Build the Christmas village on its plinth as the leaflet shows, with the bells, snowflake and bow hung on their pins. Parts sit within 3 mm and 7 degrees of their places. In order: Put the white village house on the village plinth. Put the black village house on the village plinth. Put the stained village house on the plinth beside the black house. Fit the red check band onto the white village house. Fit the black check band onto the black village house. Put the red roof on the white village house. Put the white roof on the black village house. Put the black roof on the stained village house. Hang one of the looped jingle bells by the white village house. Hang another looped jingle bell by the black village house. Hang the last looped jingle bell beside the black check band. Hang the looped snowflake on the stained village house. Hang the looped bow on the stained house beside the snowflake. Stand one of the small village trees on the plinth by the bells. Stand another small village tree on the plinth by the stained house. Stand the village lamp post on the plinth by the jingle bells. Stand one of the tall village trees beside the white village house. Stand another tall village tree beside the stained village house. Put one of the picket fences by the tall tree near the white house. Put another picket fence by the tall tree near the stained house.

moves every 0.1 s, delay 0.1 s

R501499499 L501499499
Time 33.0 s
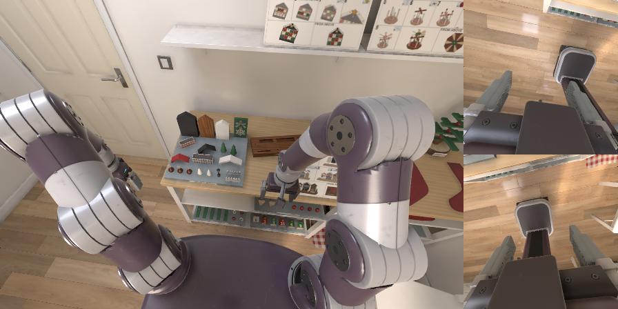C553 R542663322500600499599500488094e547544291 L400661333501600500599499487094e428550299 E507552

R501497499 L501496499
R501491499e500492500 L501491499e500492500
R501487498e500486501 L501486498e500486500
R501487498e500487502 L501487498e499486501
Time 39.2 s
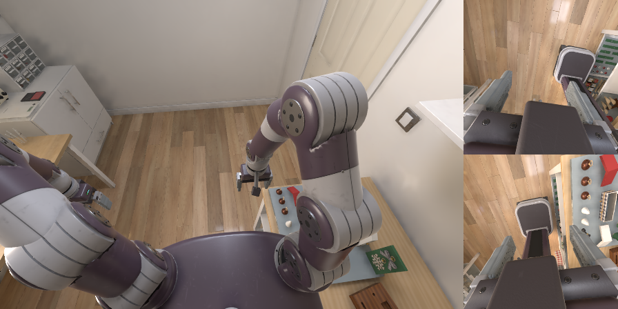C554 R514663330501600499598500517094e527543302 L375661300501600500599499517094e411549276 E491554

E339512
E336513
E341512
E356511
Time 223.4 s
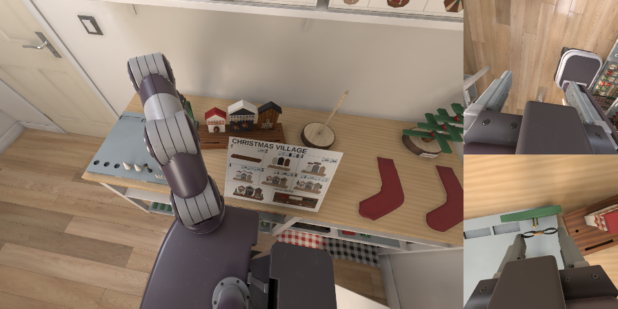C559 R439667410505593536599500485056e455568341 L393659136500600501517499599094e428548162 E420559

R538469488
R545468487500499500500
R549470487500499500500
R552473487499498500500
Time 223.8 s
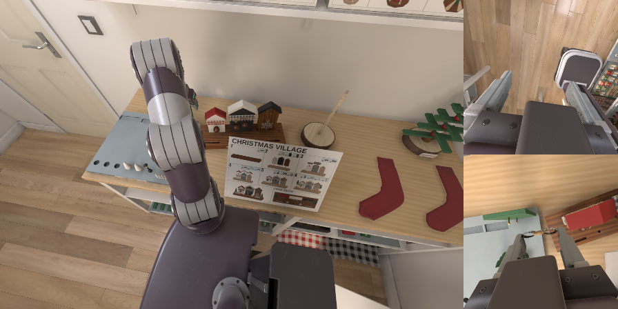C559 R454655405505593537599500487056e464557335 L393659136500600501517499599094e428548162 E420559

R554479488499498499500
R556485489500497499500
R558492490500497499500
R559496491500496499500
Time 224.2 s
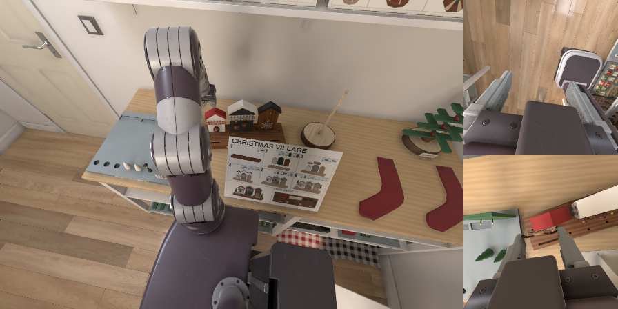C559 R476648401503593537600500491056e476548328 L393659136500600501517499599094e428548162 E420559

R559499491500496500500
R559502491500496500500
R559506493500497499500
R559510494500497499500
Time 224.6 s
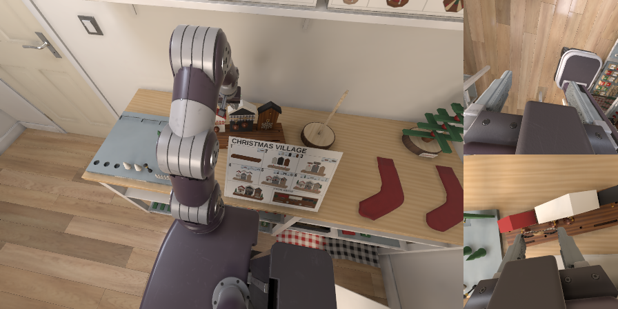C559 R499648398500593537600501497056e487547325 L393659136500600501517499599094e428548162 E420559

R558514495500497499500
R557518496500497499500
R555523498500497499500
R553526500500498499500
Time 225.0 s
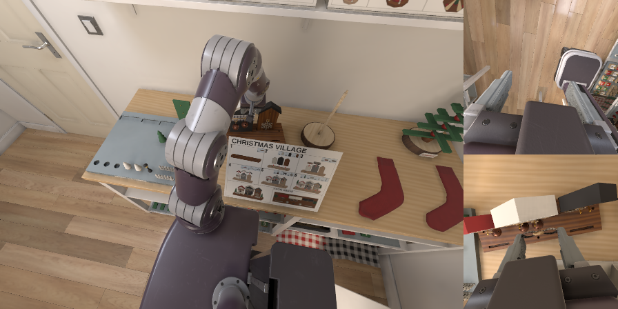C559 R523654396499593537600501502056e499552328 L393659136500600501517499599094e428548162 E420559

R549528501500499499500
R544528501500499499500
R534524504501499499500
R523518506
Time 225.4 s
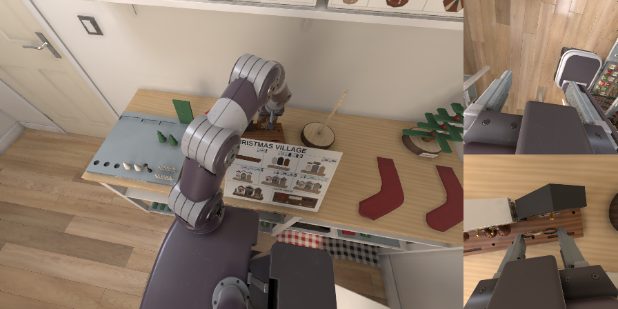C559 R541666397498593537600501504056e512564332 L393659136500600501517499599094e428548162 E420559

R512509505
hold
hold
hold
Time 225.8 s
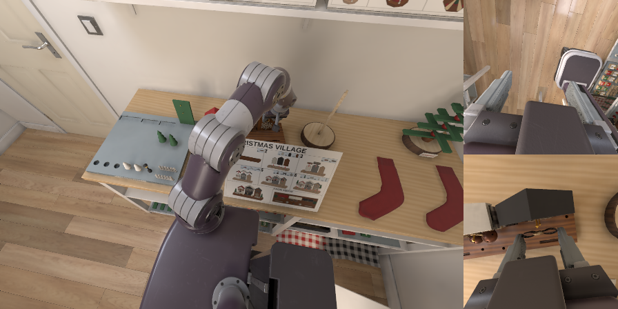C559 R546669398498593538600500505056e517569334 L393659136500600501517499599094e428548162 E420559

hold
hold
R499500500
hold
R499500500
R499499500
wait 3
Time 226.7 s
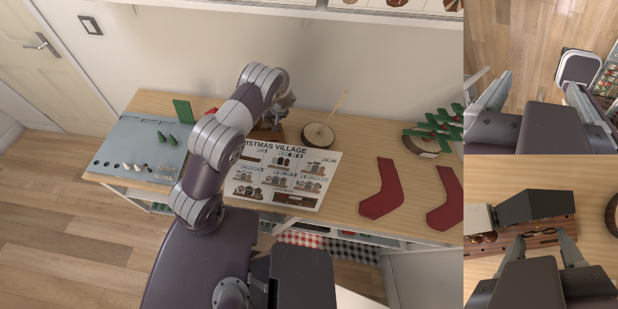C559 R546670399498593538600500504056e516569335 L393659136500600501517499599094e428548162 E420559

R500500501498499500500
R500501503497499501500
R500502505497499501500
R500502506
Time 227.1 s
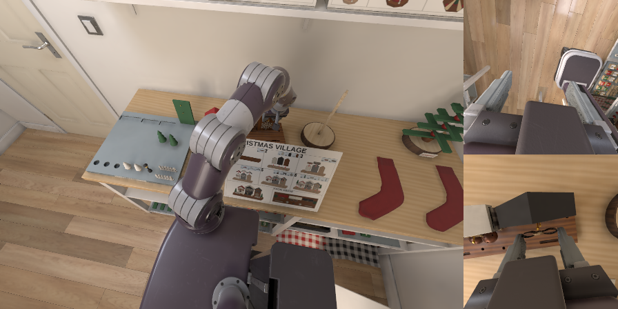C559 R546670400497594535600501505056e517570336 L393659136500600501517499599094e428548162 E420559

R500502507499500500500
R499502506
R499502506
R499502505
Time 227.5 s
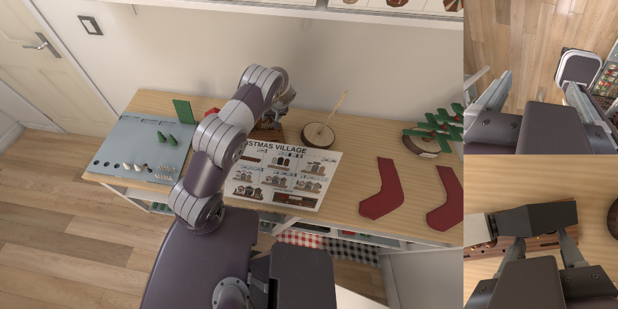C559 R546671402497594533600502506056e517573338 L393659136500600501517499599094e428548162 E420559

R500503502
R500503500
hold
hold
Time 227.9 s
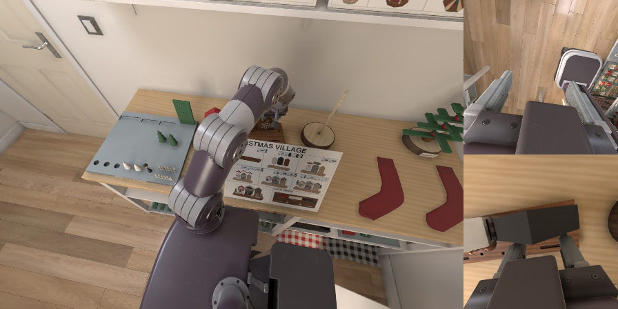C559 R546673403497594534600501506056e517574339 L393659136500600501517499599094e428548162 E420559

R499500499500500500519
hold
hold
hold
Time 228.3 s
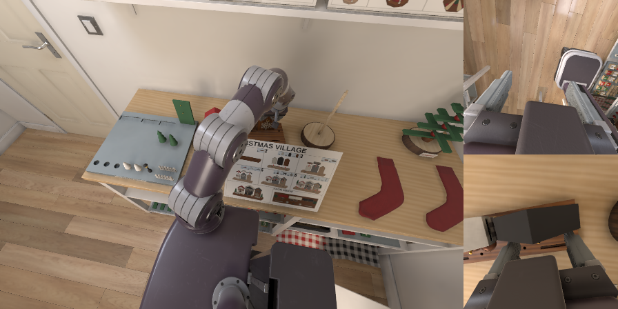C559 R546673403497594534600501506075e517574339 L393659136500600501517499599094e428548162 E420559

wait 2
R500493494
R500486488
R497482484
R491482483500499500500
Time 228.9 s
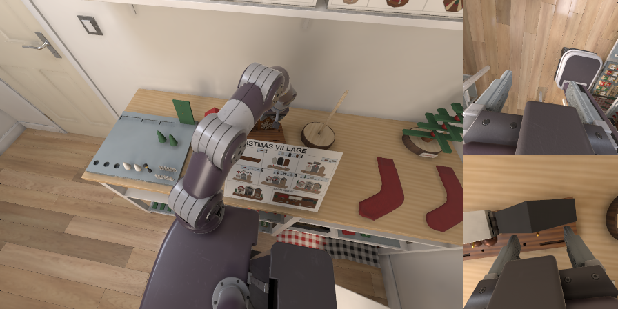C559 R546669400497594534600501506075e517572337 L393659136500600501517499599094e428548162 E420559

R479482485499497500500
R466482488498495500500
R455480488498494500500
R450478487499494500462
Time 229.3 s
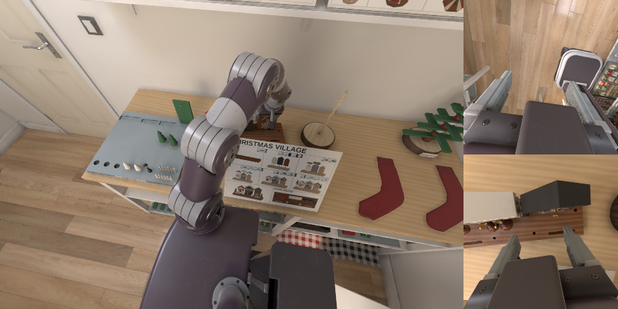C559 R536662395496594533599501510075e512563332 L393659136500600501517499599094e427548162 E420559

R448478486499494501500
R448479486498493501500
R447482486498493500500
R446484486498493500500
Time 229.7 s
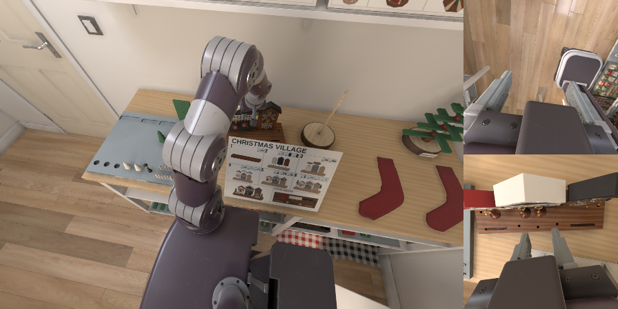C559 R515653389493595531598501519037e500552326 L393659136500600501517499599094e428548162 E420559

R445487485498493501500
R445490486498493501500
R445493486498493501500
R444496486499493501500
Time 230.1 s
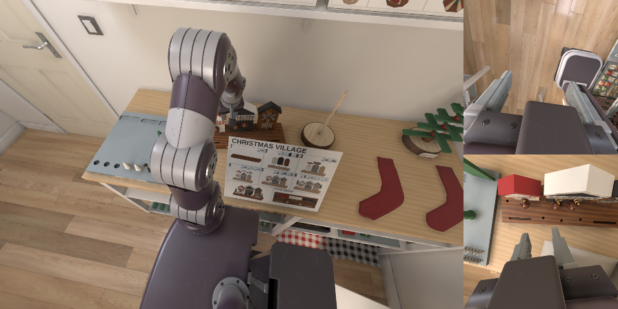C559 R493649383491595529596500528037e489545319 L393659136500600501517499599094e428548162 E420559

R444498486499493500500
R444500485498493500500
R444500486498494501500
R443500486499494501500
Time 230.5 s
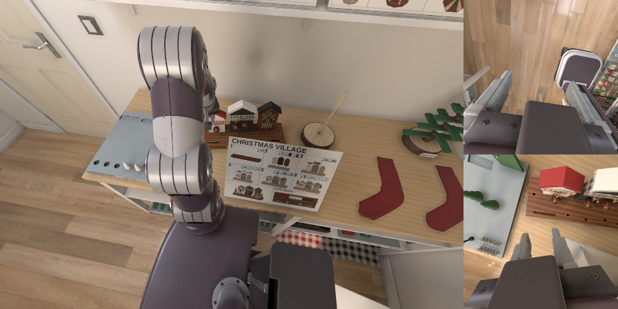C559 R471648377490596526593500536037e479542315 L393659136500600501517499599094e428548162 E420559

R444499486499493501500
R444500486499493501500
R444500486498493501500
R444501486498493500500
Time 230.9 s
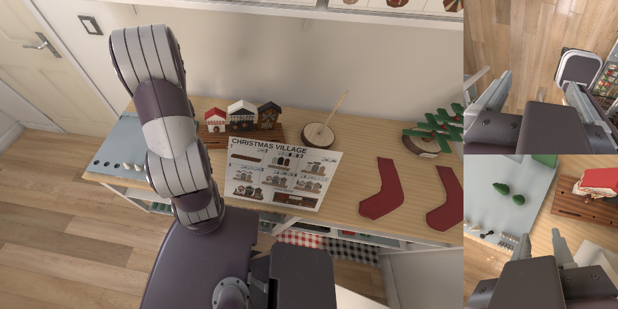C559 R448648371488596524590500544037e471541313 L393659136500600501517499599094e428548162 E420559

R444504485499493500500
R444508485499493501500
R446512485499493501500
R448517485498493501500
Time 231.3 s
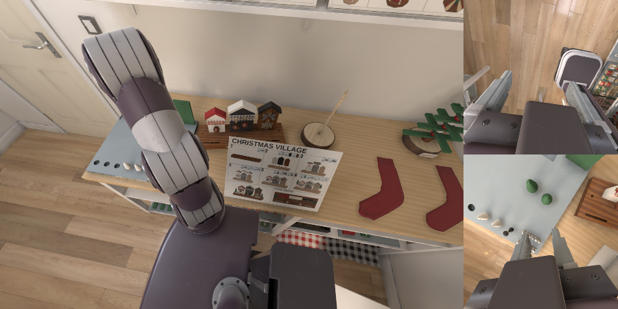C559 R423651365487597521585499553037e458544314 L393660136500600501517499599094e428548162 E420559

R450523486498493500500
R452527486499493500500
R454531486499493500500
R456533486499493501500
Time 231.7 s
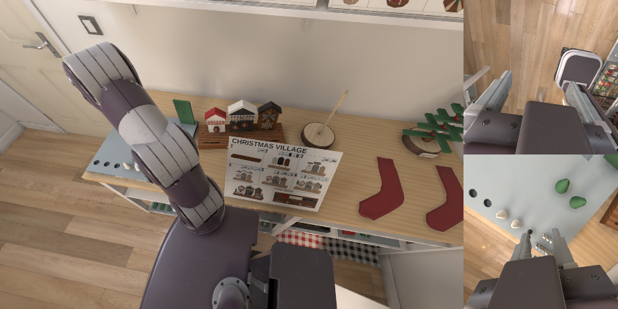C559 R405661359487597519580499560037e448550316 L393659136500600501517499599094e428548162 E420559

R457534487499494501500
R457534487499494501500
R459534487499494500500
R462532488500494500500
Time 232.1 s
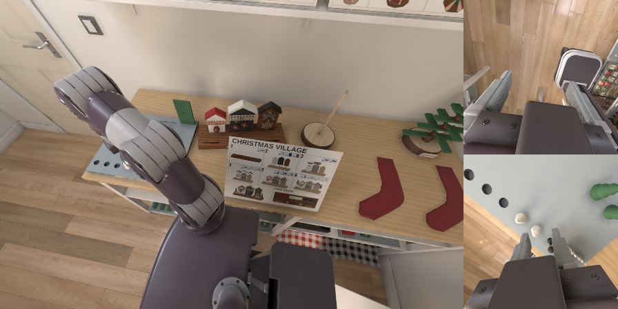C559 R388675354486598516574500567037e433562319 L393660136500600501517499599094e428548162 E420559

R469525490500495501500
R477518492500496501500
R487510495
hold
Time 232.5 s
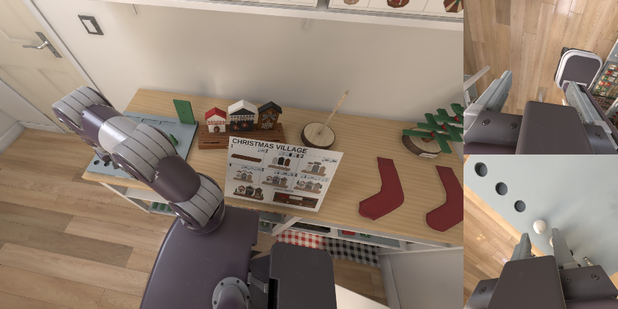C559 R376685350486598515570499571037e424574318 L393660136500600501517499599094e429548162 E420559

hold
hold
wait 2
R502499501
hold
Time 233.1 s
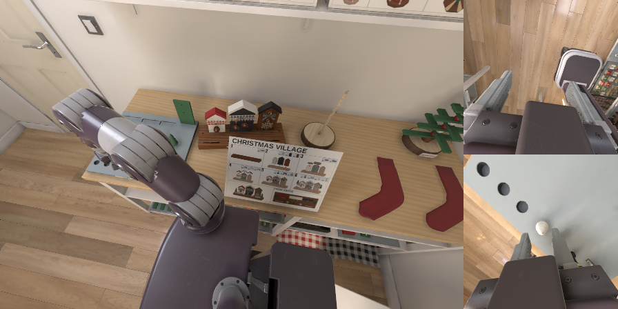C559 R376685350485598515570500572037e423575318 L393660136500600501517499599094e429548162 E420559

hold
hold
R500506500499500500500
R500512500498500499500
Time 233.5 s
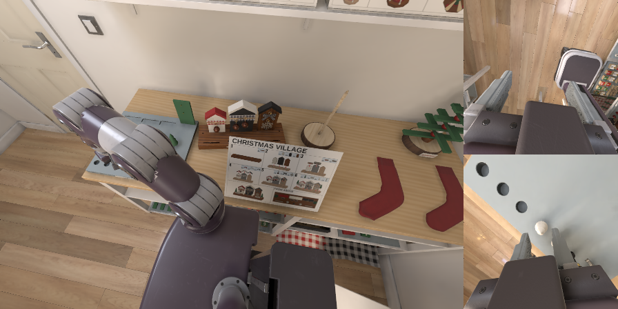C559 R376685350485598515570500572037e423575318 L393660136500600501517499599094e428548162 E420559

R500514500
R500512500
R501511500
R501511500
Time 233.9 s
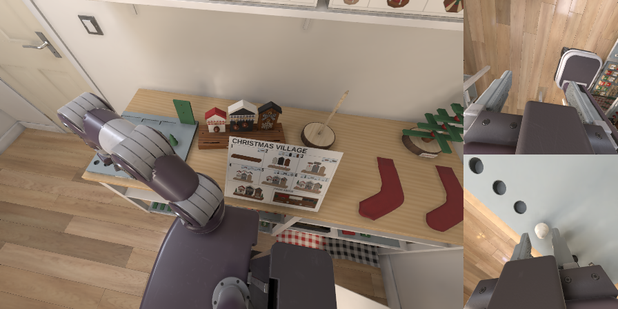C559 R376691350486598513570500572037e421579320 L393660136500600501517499599094e429548162 E420559

R501511500
R501512500
R501511500
R501510500
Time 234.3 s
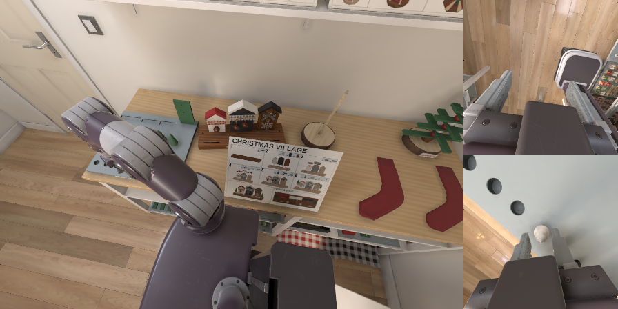C559 R376696350486598513570500572037e420583321 L393660136500600501517499599094e429548162 E420559

hold
R501501500
hold
R501499500500500500481
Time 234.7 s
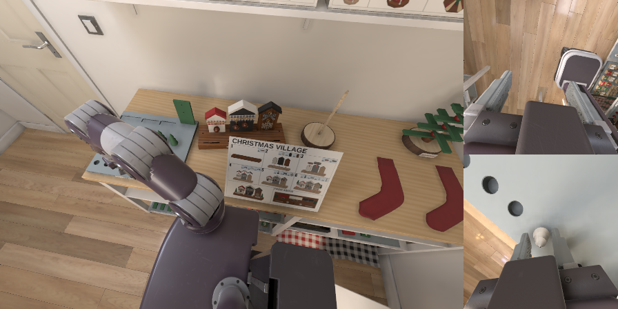C559 R376698350486598513570500572037e419585321 L393660136500600501517499599094e429548162 E420559

hold
hold
hold
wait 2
R501490500
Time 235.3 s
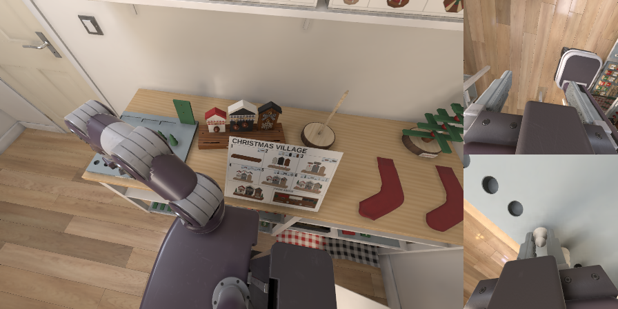C559 R376698350486598513570500572022e419585321 L393660136500600501517499599094e429548162 E420559

R503481501501500500500
R508477506
R516477512500499500500
R525475521
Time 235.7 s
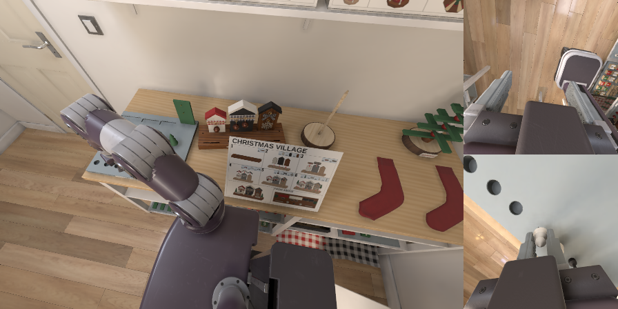C559 R378691352486598514570500572022e421580321 L393660136500600501517499599094e429548162 E420559

R532473528500498499500
R536471532
R538470533500499499500
R540470533500498499500
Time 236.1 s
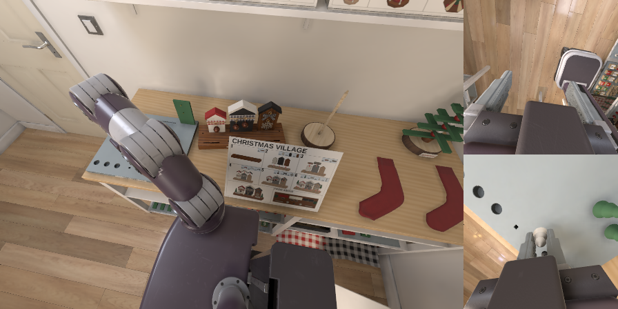C559 R390680363485598513568500573022e431571325 L393660136500600501517499599094e428548162 E420559

R542471532500498499500
R545473530500498499500
R548477526500497499500
R553482521500495499500
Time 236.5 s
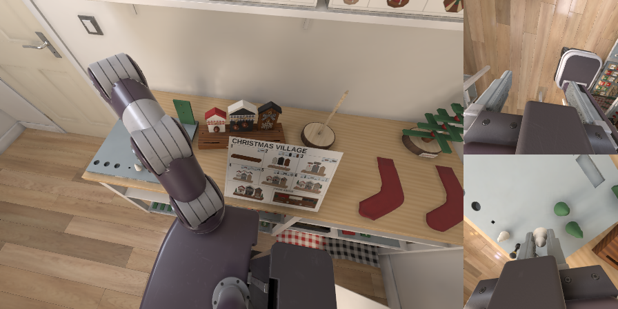C559 R407669376485598513565500576022e443562330 L393660136500600501517499599094e428548162 E420559

R556488515500494499500
R559495509499494498500
R560500505499494498500
R560506503500495499500
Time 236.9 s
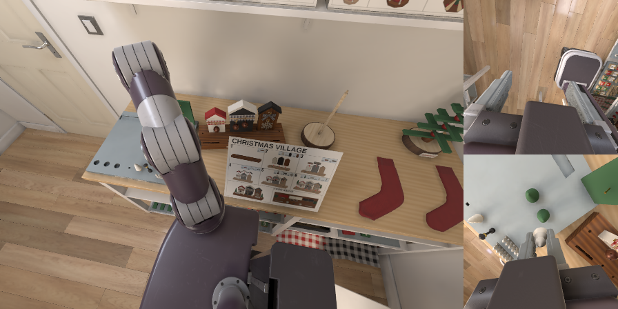C559 R430665382485598510559501581022e456557332 L393659136500600501517499599094e428548162 E420559

R559510503500496499500
R558514503500497499500
R557517504501497499500
R556520505
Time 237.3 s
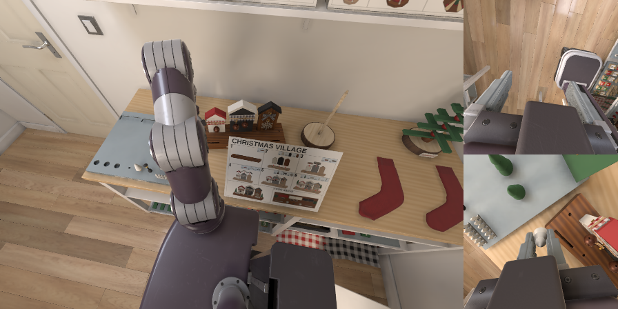C559 R453669383484598510554501584022e469557335 L393659136500600501517499599094e428548162 E420559

R556522505501500500500
R555523506
R555524506501500500500
R553523506
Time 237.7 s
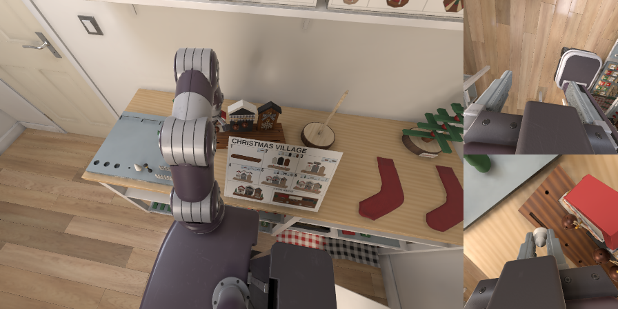C559 R476678386483598510553500585022e482563340 L393659136500600501517499599094e428548162 E420559

R550522505501500500500
R539521505
R526518506
R513510504
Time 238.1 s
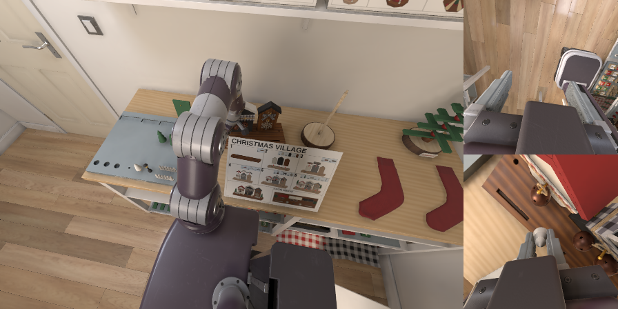C559 R493688388482598511553500585022e494572343 L393659136500600501517499599094e428548162 E420559

hold
hold
R500500499
hold
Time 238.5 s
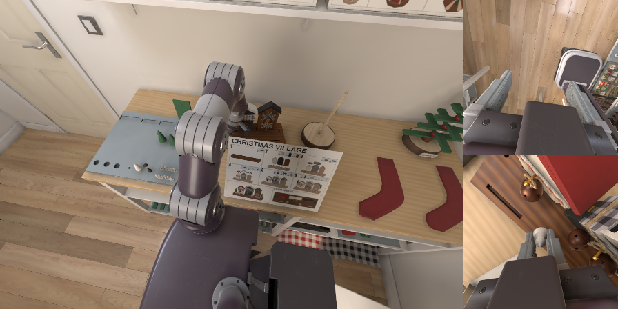C559 R496689389482598511553500585022e496575345 L393659136500600501517499599094e428548162 E420559

R500501499
R499503499499500499500
R498504498498500499500
R498504498
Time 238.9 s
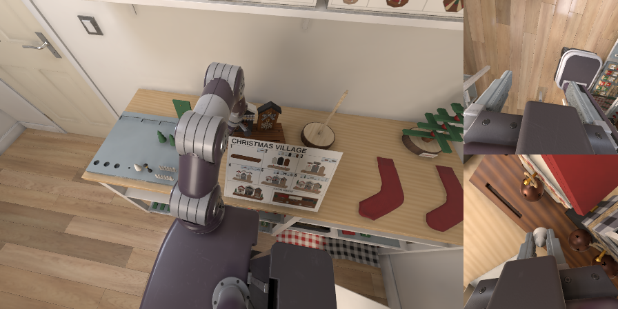C559 R495690389483598510553500585022e496576345 L393659136500600501517499599094e428548162 E420559

R499504498
R500504499
R500505500
R500505500
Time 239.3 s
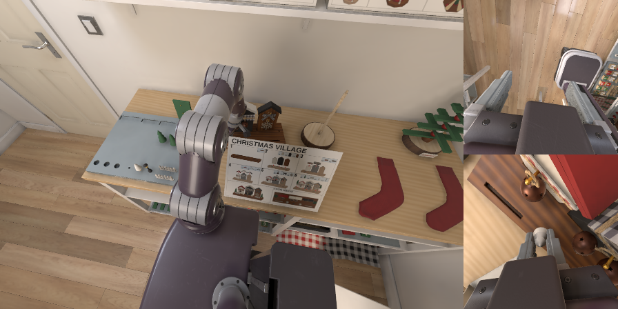C559 R495692388483598509553501585022e496577346 L393659136500600501517499599094e428548162 E420559

R500504500
R500504499
R500505499
R500504499
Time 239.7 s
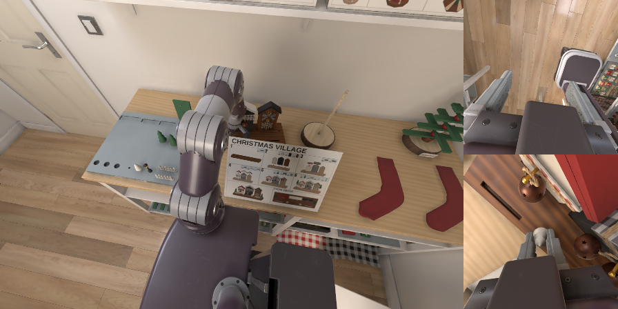C559 R495695388483598509553501585022e496579347 L393659136500600501517499599094e428548162 E420559

R500503499
hold
hold
R500500500
hold
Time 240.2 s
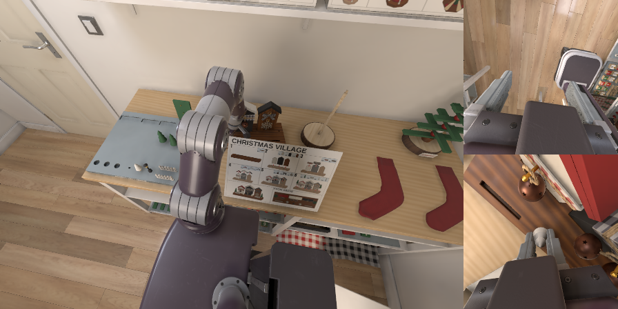C559 R495695389483598510553501585022e496579347 L393660136500600501517499599094e428548162 E420559

hold
hold
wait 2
R499500500500500500510
hold
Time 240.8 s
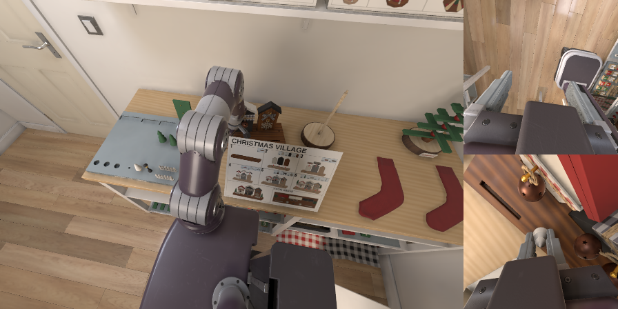C559 R495695388483598510553501585027e496579347 L393659136500600501517499599094e428548162 E420559

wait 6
R500499499
hold
hold
hold
R501491498
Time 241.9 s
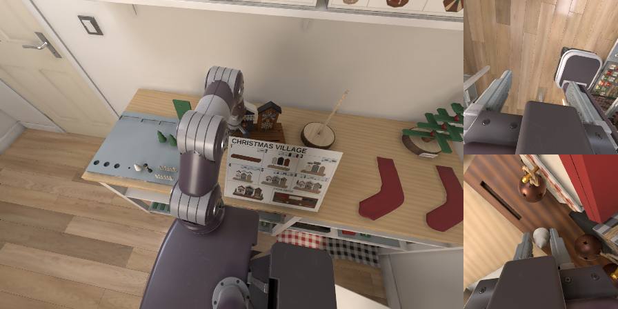C559 R495695388483598510553501585032e496579347 L393659136500600501517499599094e428548162 E420559

R501482498
R502476498
R501475498
R495476497499503500500
